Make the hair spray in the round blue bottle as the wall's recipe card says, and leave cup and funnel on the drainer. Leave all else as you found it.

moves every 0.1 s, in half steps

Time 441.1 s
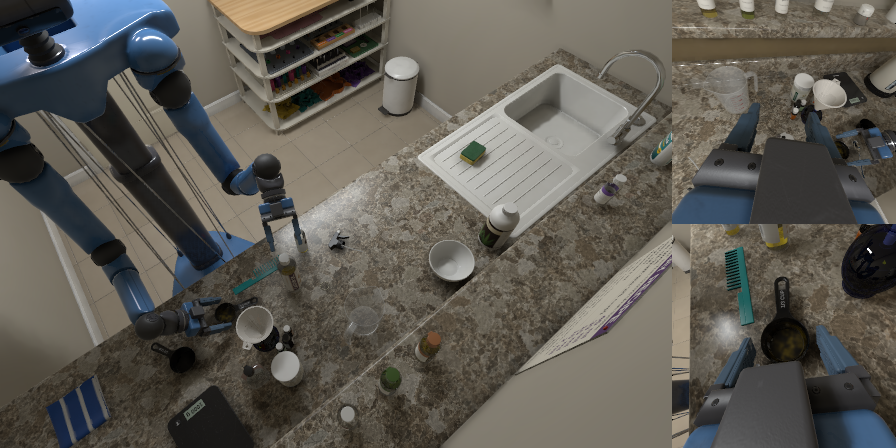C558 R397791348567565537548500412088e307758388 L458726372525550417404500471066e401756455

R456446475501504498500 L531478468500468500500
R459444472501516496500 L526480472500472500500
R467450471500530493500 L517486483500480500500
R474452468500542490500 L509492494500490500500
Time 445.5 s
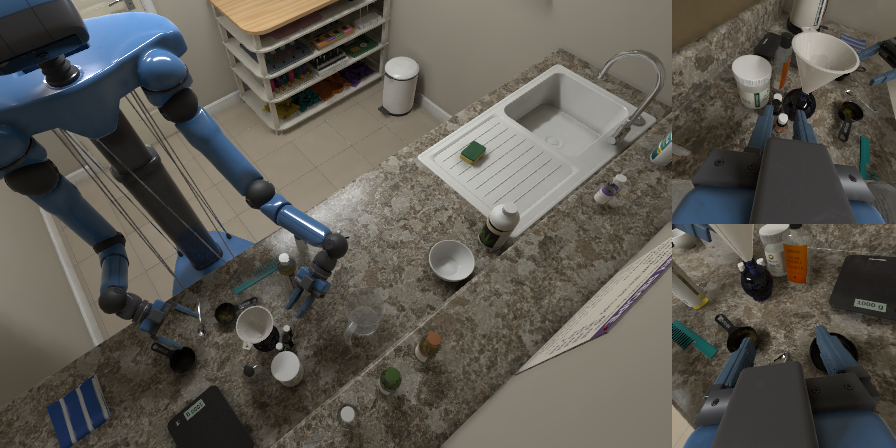C558 R379777329583550474470500405088e290777407 L458767338445547431422500562031e429741430

L494572505
L490558510
L492540511
L494524508
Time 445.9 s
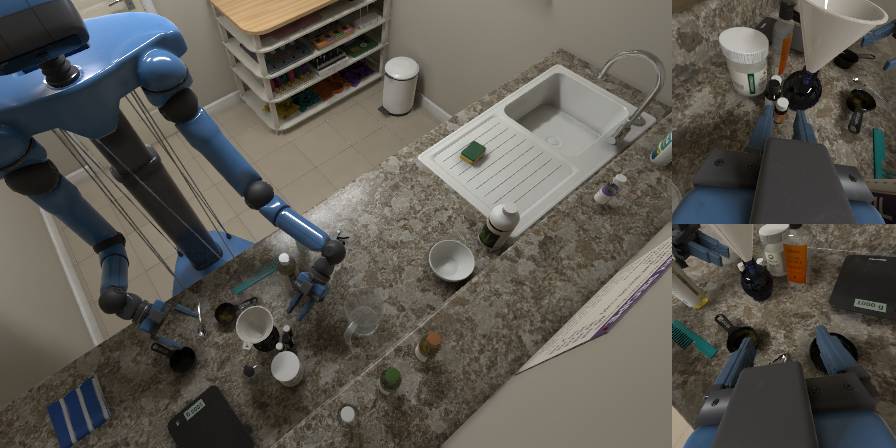C558 R379777329583550474470500405088e290777407 L457778340445547431421500562031e427745432

L498510503
L499504502
hold
hold
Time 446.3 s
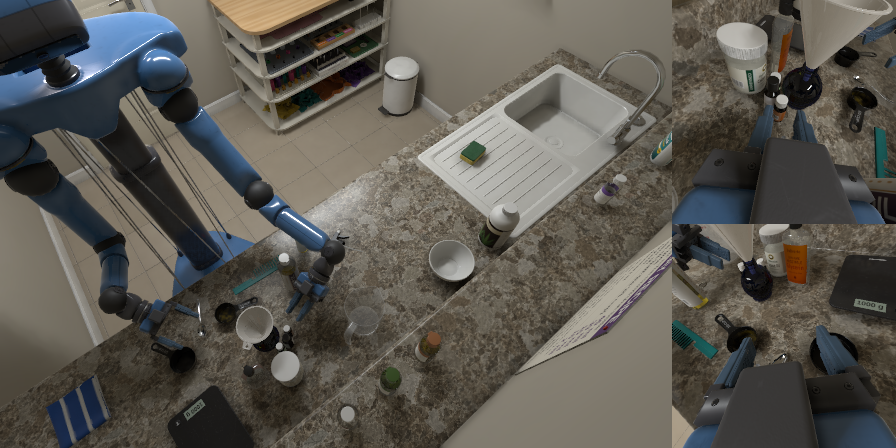C558 R379777329583550474470500405088e290777407 L456779341446547431421500562031e427745432

L494504491
L488510479
L481516471
L478518466
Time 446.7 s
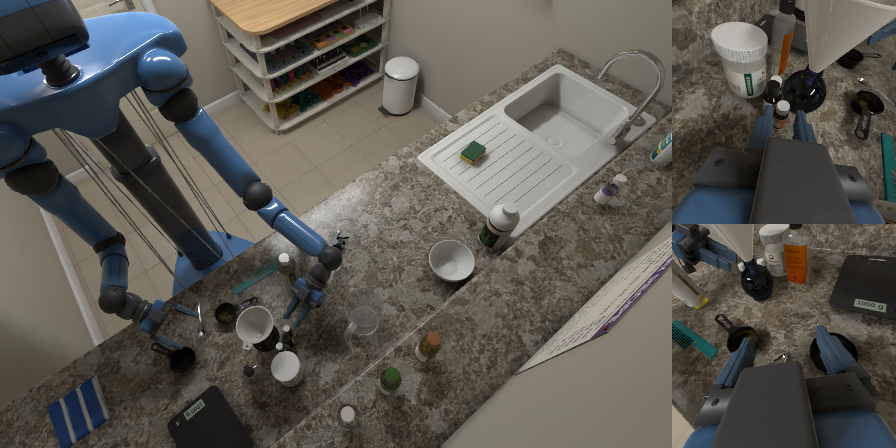C558 R379777329583550474470500405088e290777407 L454781337445547431421500562031e427744430

L479518472
L484514481
L491508488
L495506494
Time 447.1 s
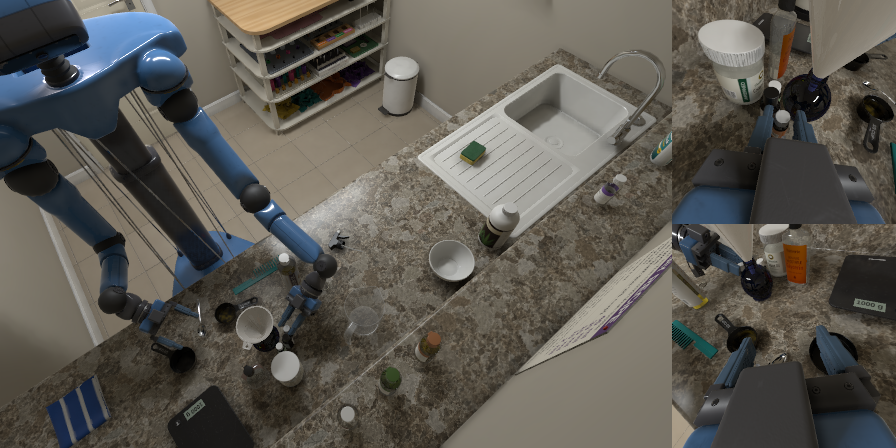C558 R379777329583550474470500405088e290777407 L450784331445547431421500562031e426742427

hold
hold
hold
hold
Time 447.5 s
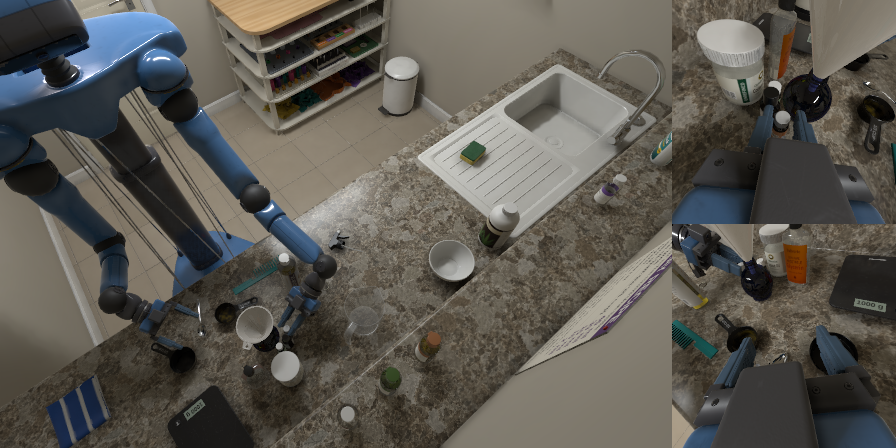C558 R379777329583550474470500405088e290777407 L450784331446547431421500562031e425742426

hold
hold
L502500501500500500497
hold
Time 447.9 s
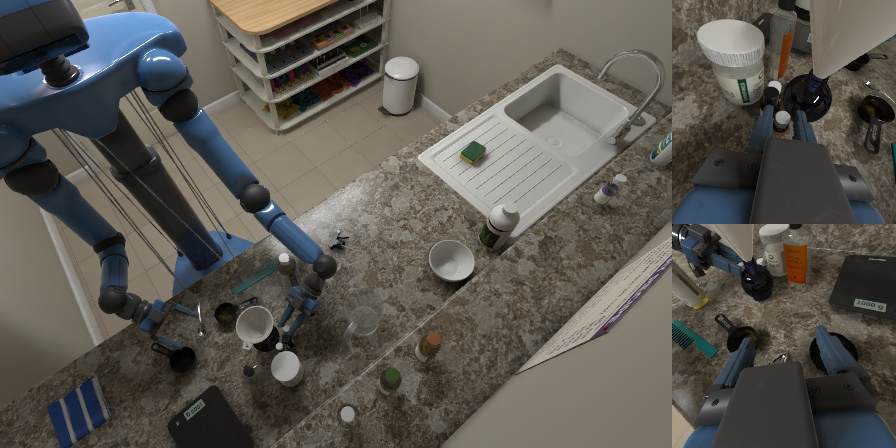C558 R379777329583550474470500405088e290777407 L450784331446547431421500562031e425742426

hold
hold
L502500501500500500497
hold
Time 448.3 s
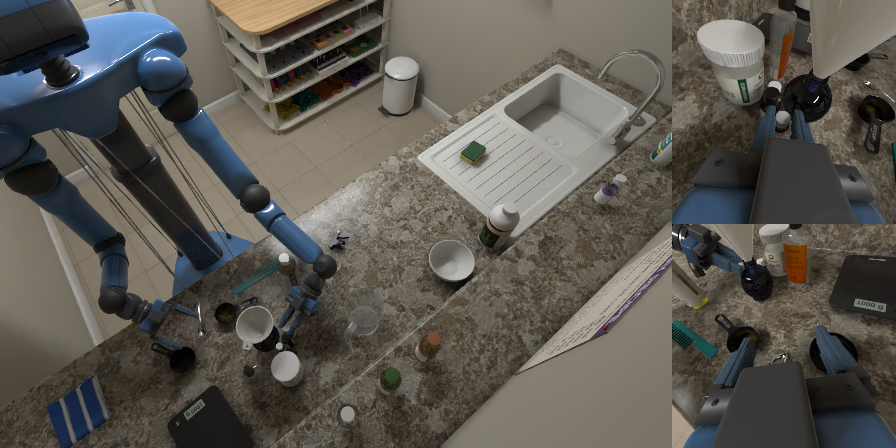C558 R379777329583550474470500405088e290777407 L450784331446547431421500562025e425742426

L502500501500500500497
hold
L500502500500500500497
hold
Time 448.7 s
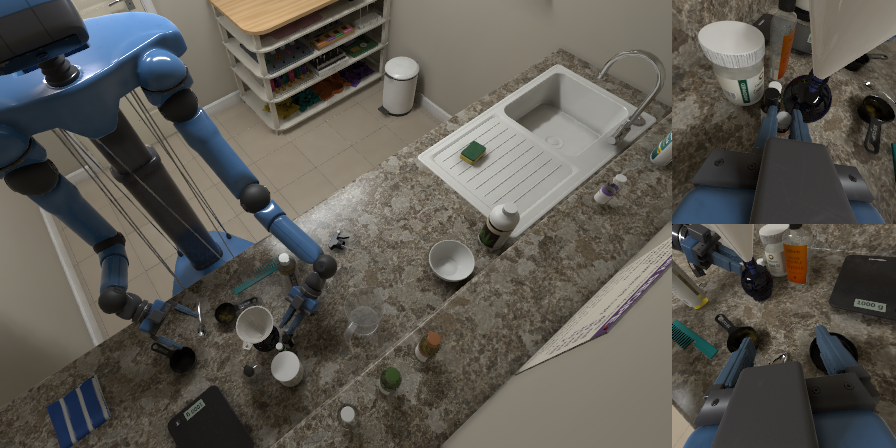C558 R379777329583550474470500405088e290777407 L450784331446547431421500562021e426742426

L500502500500500500497
hold
hold
hold
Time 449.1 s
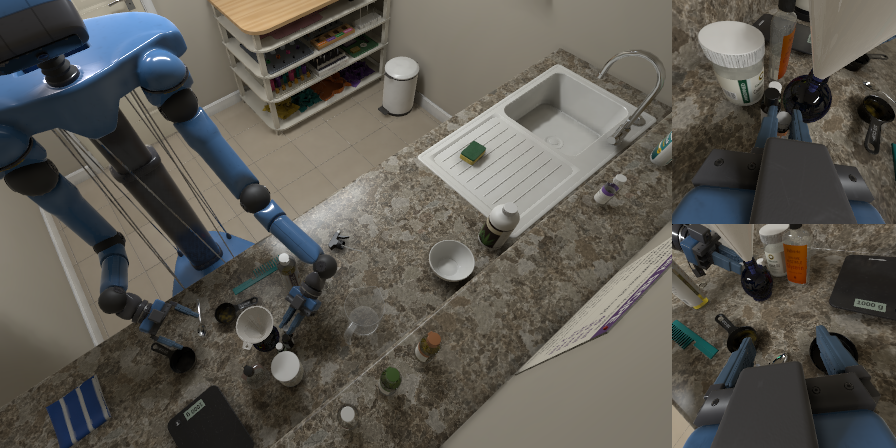C558 R379777329583550474470500405088e290777407 L450784331446547431421500562020e426742426

hold
R500498500
R500488500e500490500 L500492500e500490500
R501472498e500472500 L500474500e500472500
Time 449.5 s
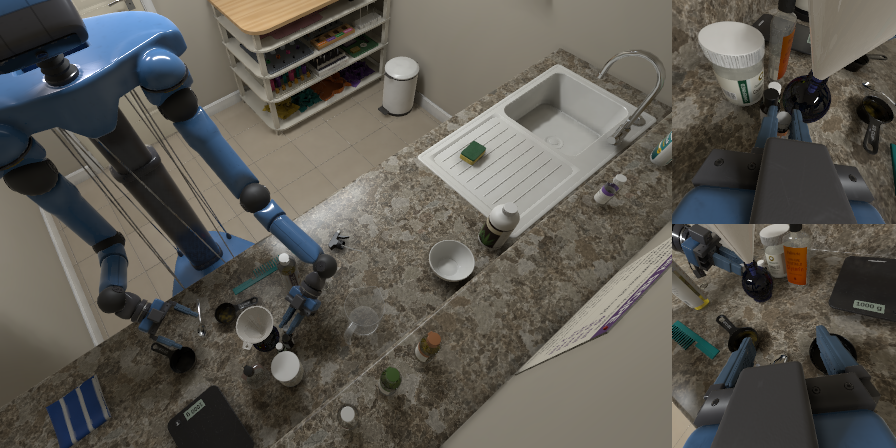C558 R379775329583550474470500405088e290777407 L450783331445547431421500562020e425741426

R500458500e501460498 L500456500e500458500
R499452502e501456498 L499448502e500458500
R499450502e501458498 L499448502e499460502
R499458502e500458500 L500456500e500458500
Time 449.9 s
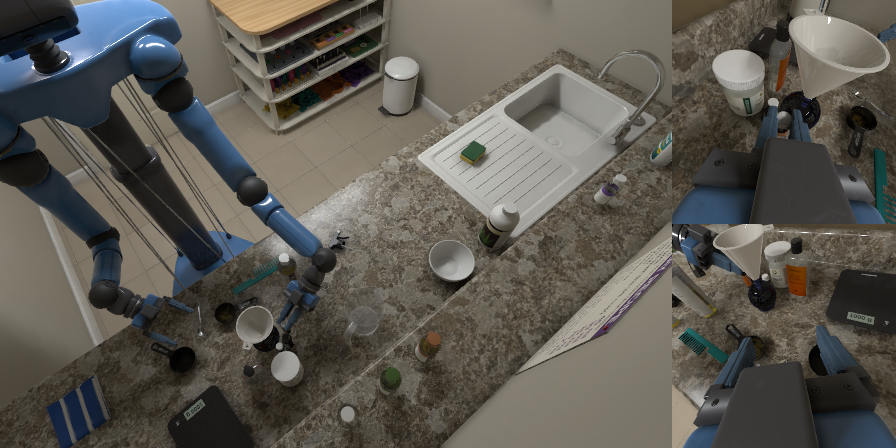C558 R379765329583550474470500405088e291767407 L450772331446547431421500562020e425733427

R500472500e498462503 L500472500e502458497
hold
hold
hold
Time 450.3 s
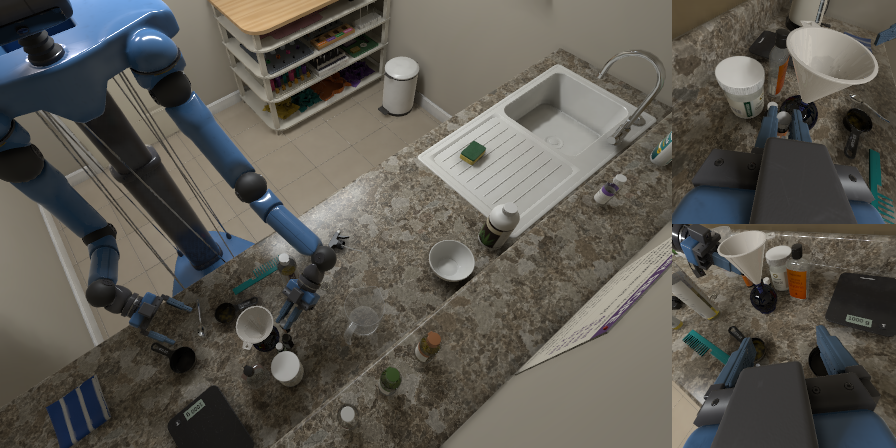C558 R379763329583550474470500405088e290762407 L450770331445547431421500562020e426727426

hold
hold
hold
hold
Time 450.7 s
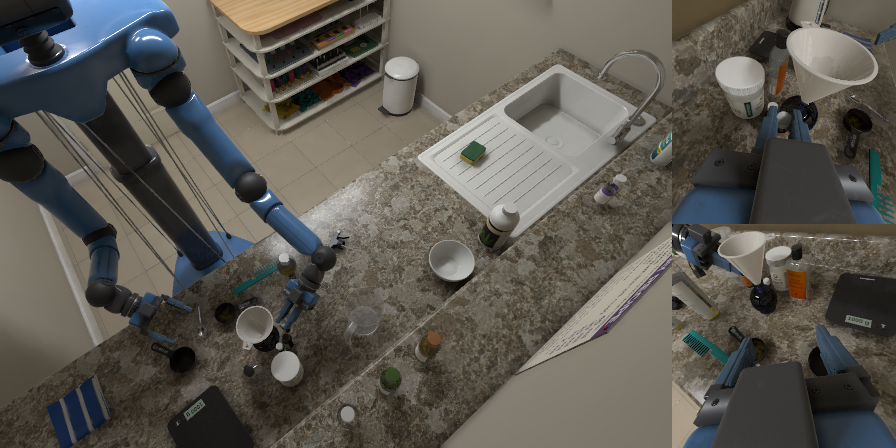C558 R379762329583550474470500405088e290763407 L450770331445547431421500562020e426727426

hold
hold
hold
hold
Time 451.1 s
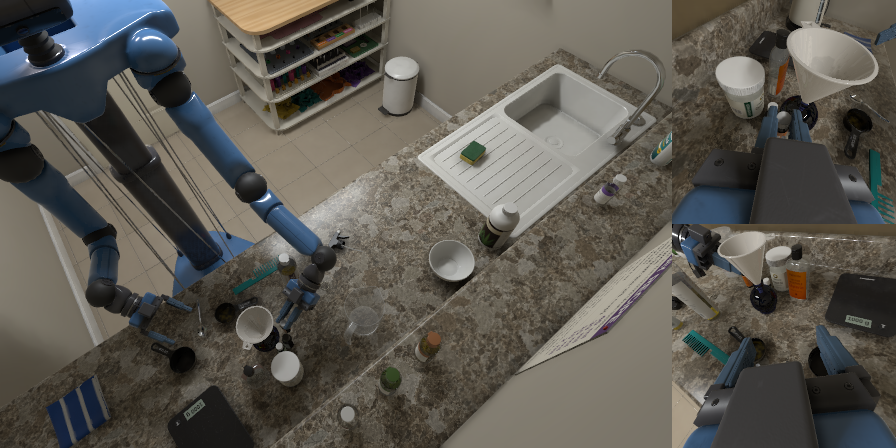C558 R379762329583550474470500405088e290763407 L450770331445547431421500562020e425727426

hold
hold
hold
hold
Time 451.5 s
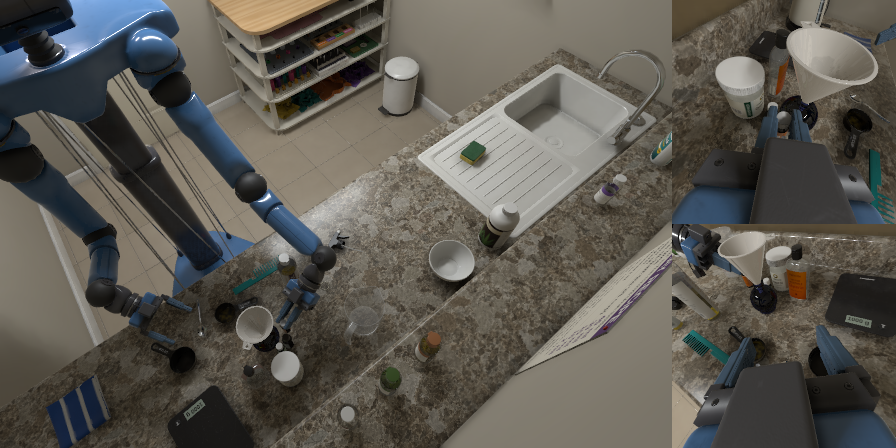C558 R379762329583550474470500405088e290763407 L450770331445547431421500562020e425727426

hold
R510486493491502498460 L499488502
R523470482481506499500 L500474503
R537450470468510496500 L507458508499498502500
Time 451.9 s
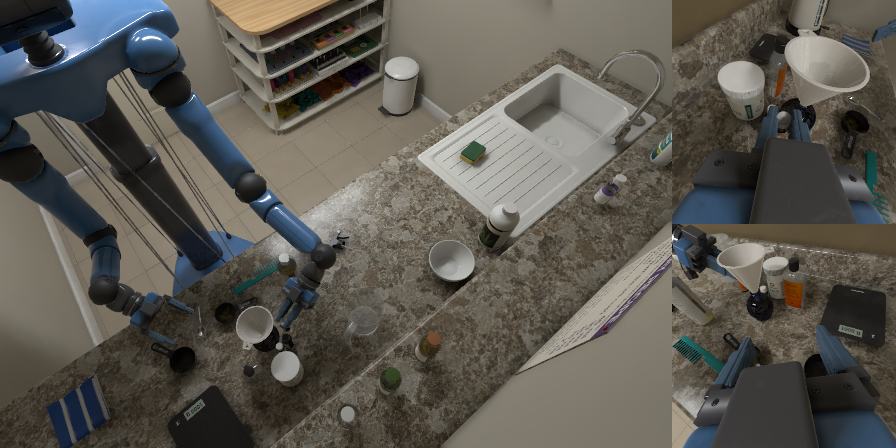C558 R382758326582546466467491406088e291763406 L450766331446547430421500562020e425728427

R550432460455512494500 L518448516498498503500
R556424454449514495500 L543450536495494506500
R557420453448514494500 L565454553492488511500
R558420456448514494500 L568454553491486513500
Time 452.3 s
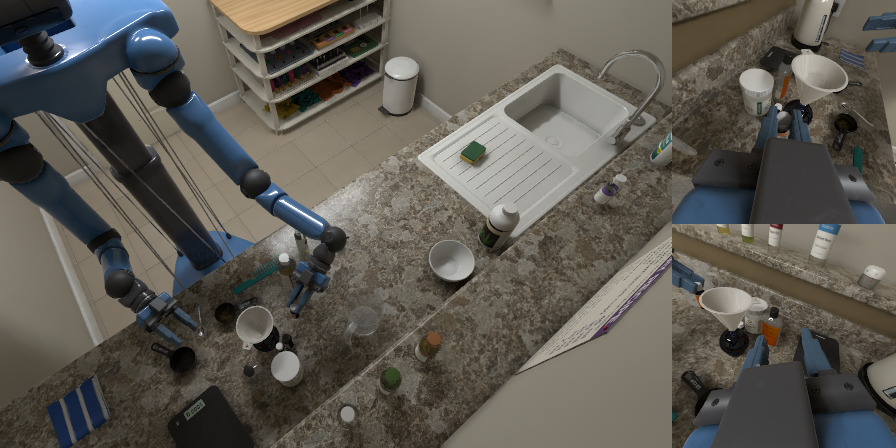C558 R395742316579525445457459420048e297762401 L461755340448541425417498556020e428730433

R554424460450514493500 L555450533491486513500
R540440470462510494500 L528442499489486514500
R524462478475506497500 L506434465489484514500
R509480487487504498500 L486430438488484516500
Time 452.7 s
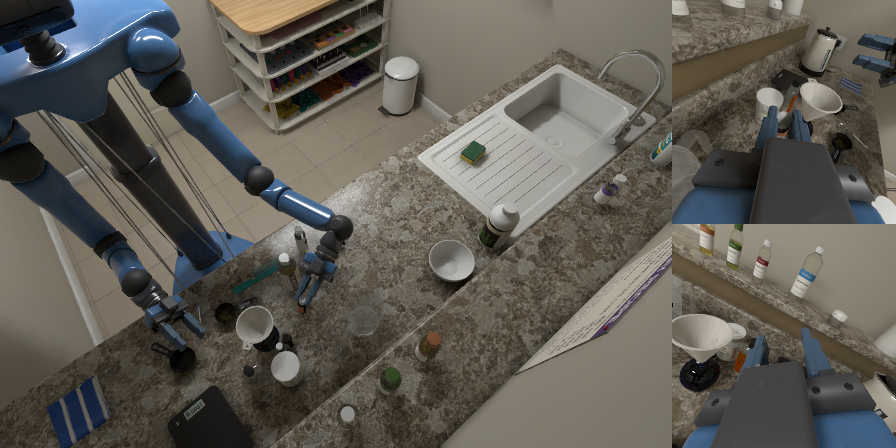C558 R403730310576508435451442435048e304760396 L467742338454529416412493547020e430730435

L474426421488482516500
L473426415488482516500
L473426415488482516500
L474424417487482518500
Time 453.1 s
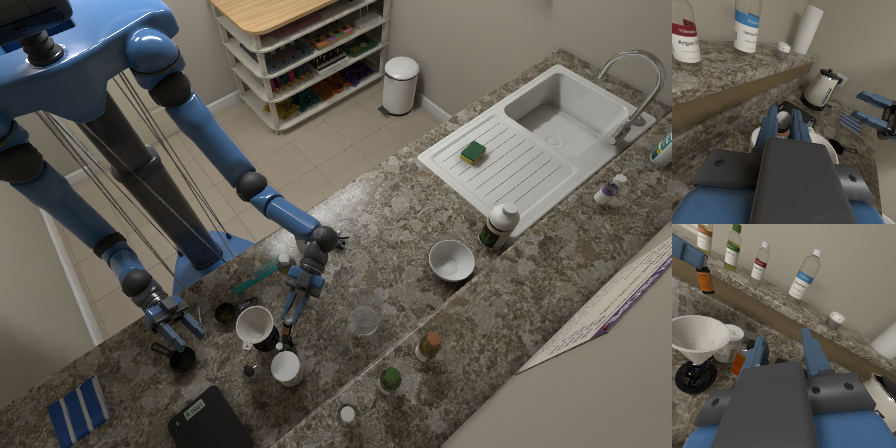C558 R403730310576507435450441436048e304760396 L460726319462516409408485535020e426728428

L475426417487480518500
L475426417488480516500
L472426417488482516500
L472428420488482516500
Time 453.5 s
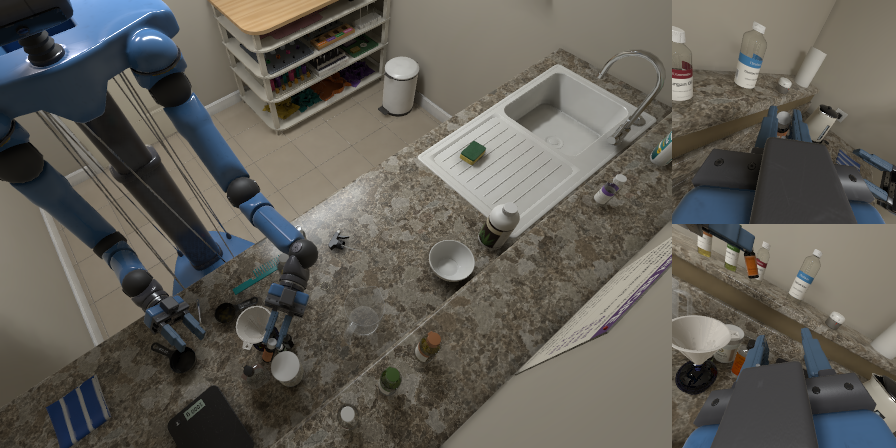C558 R403730310576507435450441436048e304760396 L455710300474503404406475525020e421724419

L470436426489482514500
L463454446491484513500
L453480470493488510500
L438512499495492504500
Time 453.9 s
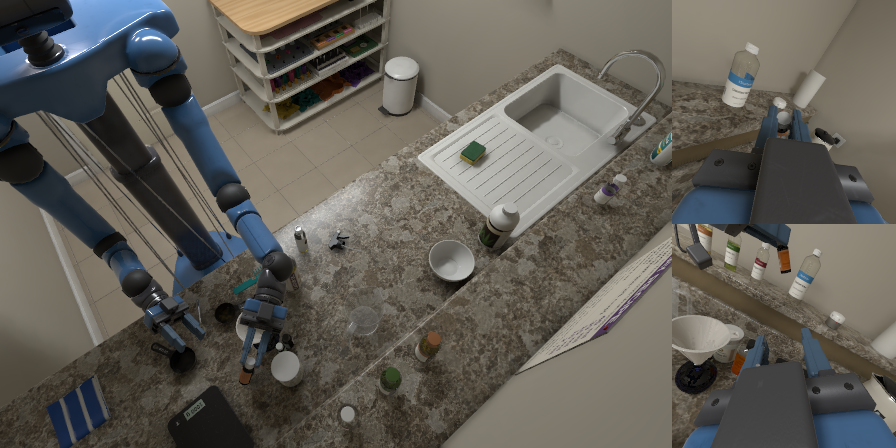C558 R403730309576507435450441436048e304760396 L445702290484496401407469517020e415723413

L425536524496496502500
L417552538
L416556543
L416556543
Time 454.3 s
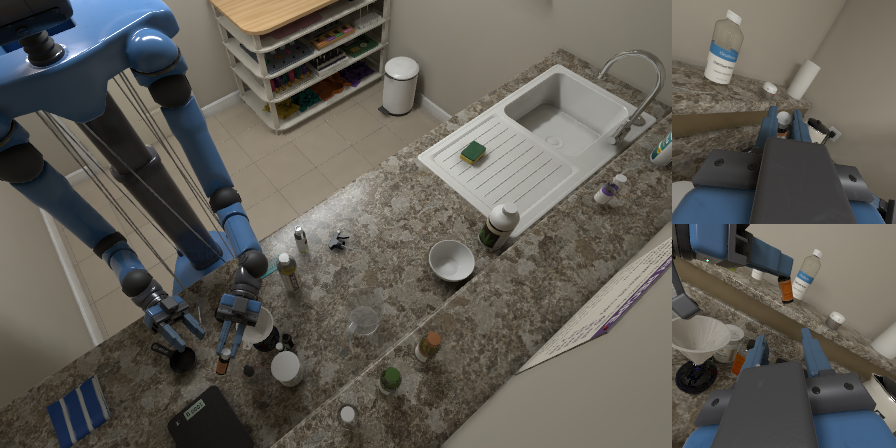C558 R403730310576507435450441436048e304760396 L428714299485495401407468516020e402739423

L420554541
L437544531
L459528522
L480514510
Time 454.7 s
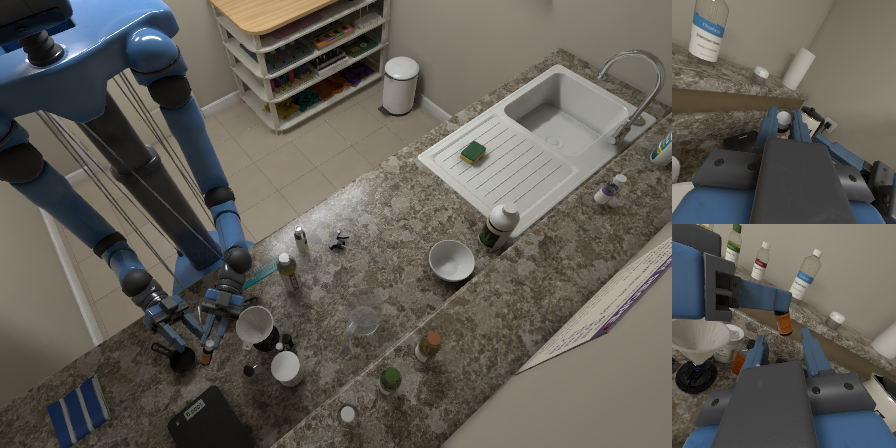C558 R403730310576507435450441436048e304760396 L415722305485494401406468516020e393749432

hold
L500500500
hold
R500500500
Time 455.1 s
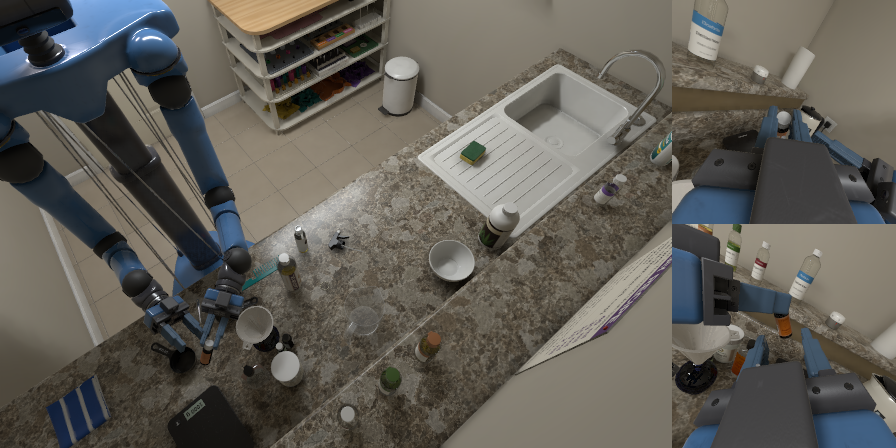C558 R403730310576507435450441436048e304760396 L415722305485494401407468516020e393749433

R505500496
R513500489
R523502479
R533504472499498502500
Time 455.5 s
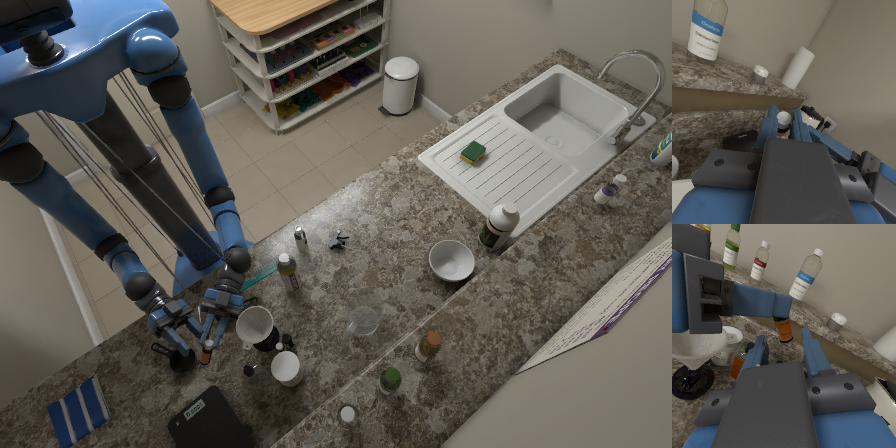C558 R407731306576507435451441436048e307759394 L415722305485494401407468516020e393749433

R535502469
R534502471
R527502477
R518500486
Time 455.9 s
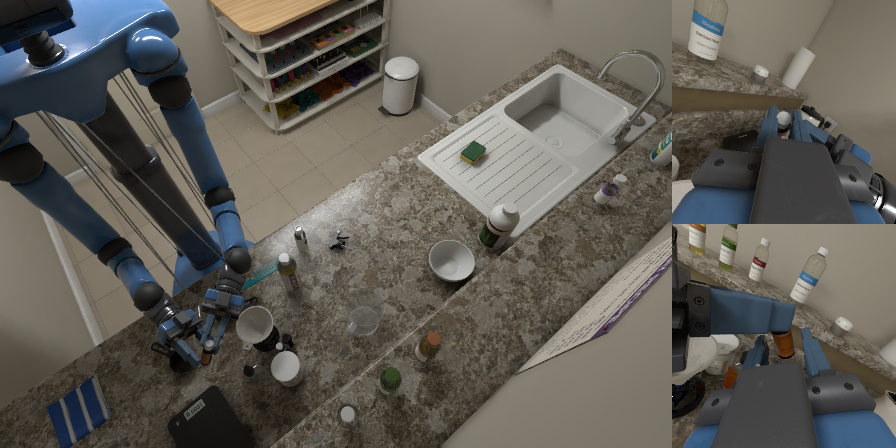C558 R413731301576507436451441436048e313756388 L416722305485494401407468516020e393749433

R510500493
R505500496
hold
R501500498
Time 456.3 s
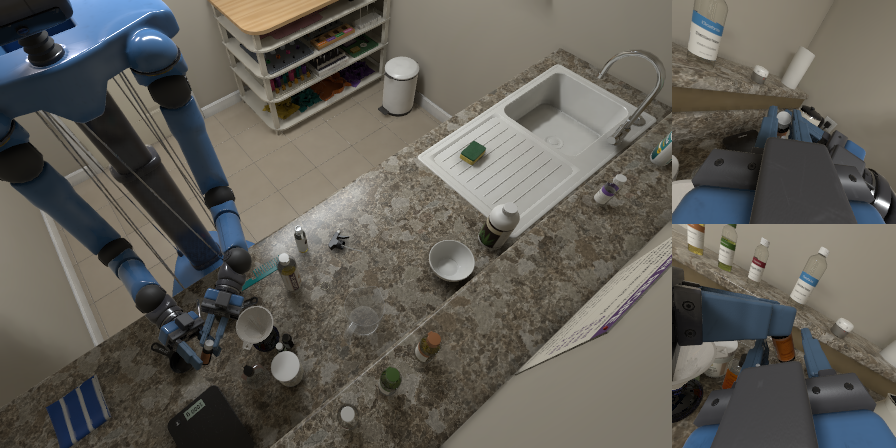C558 R415731299576507436451441436048e314756387 L415722305485494401407468516020e393749433

R500500500
hold
hold
hold
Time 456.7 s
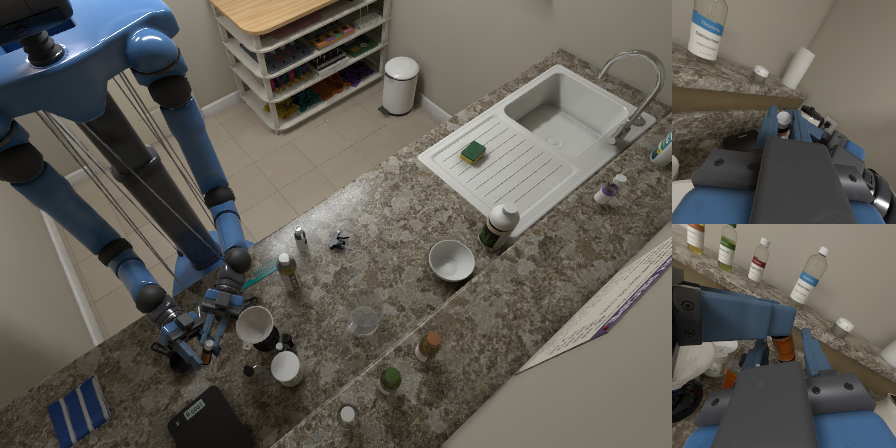C558 R415731299576507436451441436048e314756387 L415722305485494401407468516020e393749433

R500500500500500500494
hold
hold
R499498502500500500494
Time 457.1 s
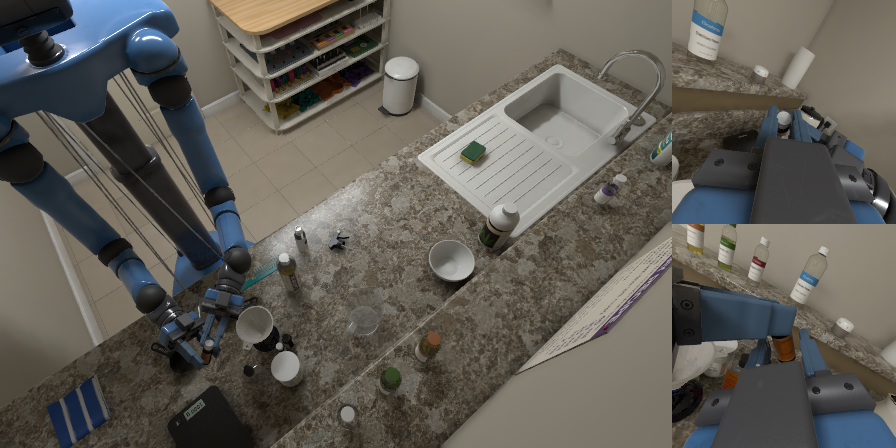C558 R415731299576507436451441436036e314755387 L415722305485494401407468516020e393749433

hold
R500500500500500500494
R500500500
R500498500500500500494
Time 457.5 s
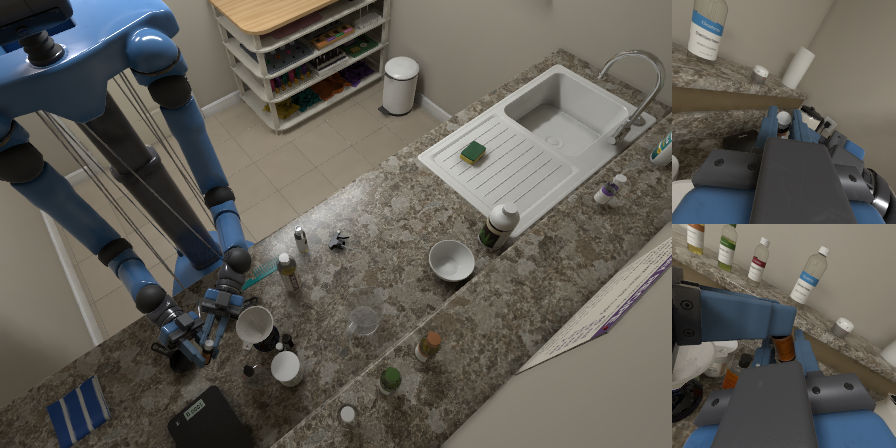C558 R415731299576507436451441436025e314755387 L415722305485494401407468516020e393749433

hold
R500498500500500500494
hold
hold
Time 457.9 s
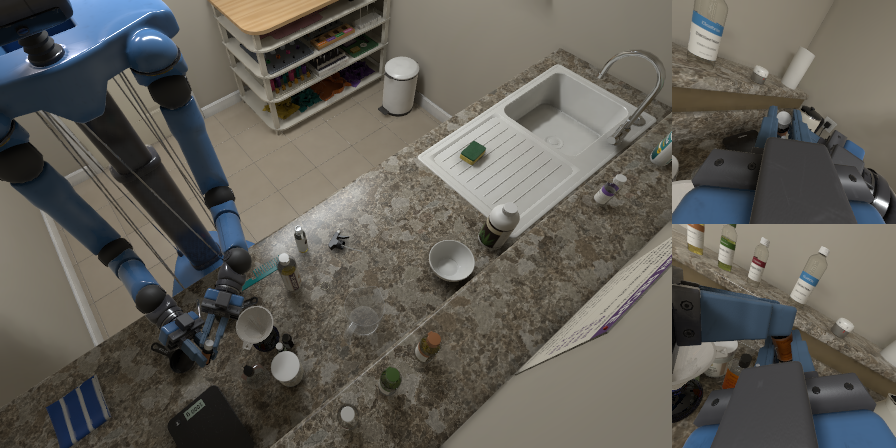C558 R415731299576507436451441436023e314755387 L415722305485494401407468516020e393749433

hold
R499500502500500500494
hold
hold
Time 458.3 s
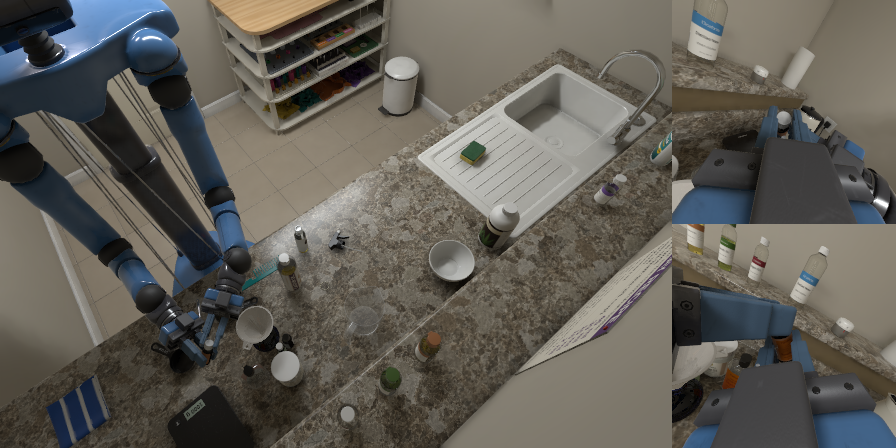C558 R415731299576507436451441436023e314755387 L415722305485494401407468516020e393749433

hold
L500498500500500500517
hold
hold
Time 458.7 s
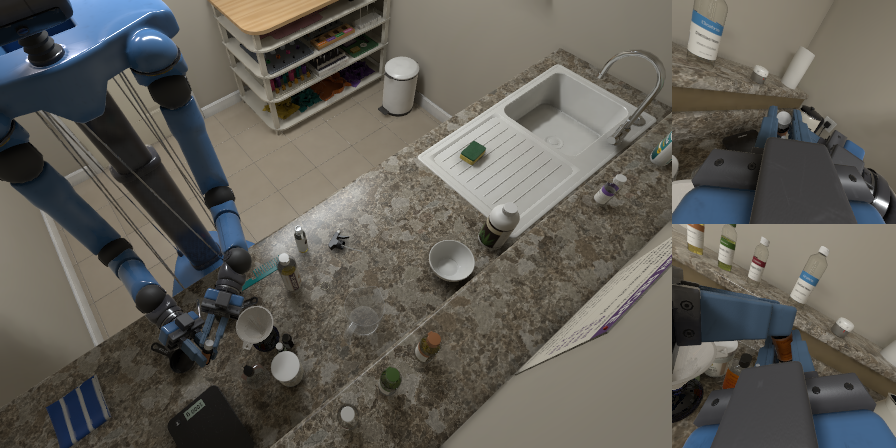C558 R415731299576507436451441436023e314755387 L415722305485494401407468516020e393749433

hold
hold
R500498500
hold
